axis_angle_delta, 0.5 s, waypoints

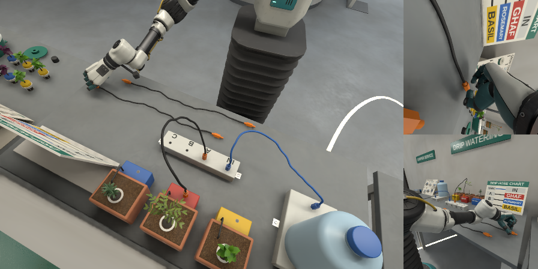R 370 -707 18, -10 -70 -71, 99 -14 0, 9, tips 17 30 105, 18 64 106, 7 44 73, -10 40 65, -21 39 58. Base. Camera 917 -115 681, -55 -7 -83, -25 96 9

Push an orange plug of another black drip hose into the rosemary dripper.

position: 0.0 -0.3 -1.8; rotation: -0.67 -0.59 0.45 0.1; gripper: 1.3; thumb: 0.0 -0.3 0.1; index: 0.0 0.3 0.2; middle: 0.0 0.0 0.1; ring: 0.0 0.0 0.1; little: 0.0 0.0 0.1
base: 0.0 0.0 0.0
